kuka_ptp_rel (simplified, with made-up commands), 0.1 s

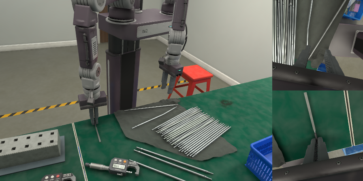R joints 58 79 102 -2 -1 -37, 227 -455 767, 0 1 -100, -33 -95 0, 5. L joints -46 64 93 0 23 -52, 337 -105 872, 0 0 -100, -99 15 0, 38. Torso joints 792. Camera 803 -750 1358, -61 57 -55, 65 76 6

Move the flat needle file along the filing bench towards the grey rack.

R: PTP_REL {A1 0.09, A2 0.22, A3 -0.11, A4 -1.89, A5 -0.24, A6 1.80}
R: GRIP(19.7)
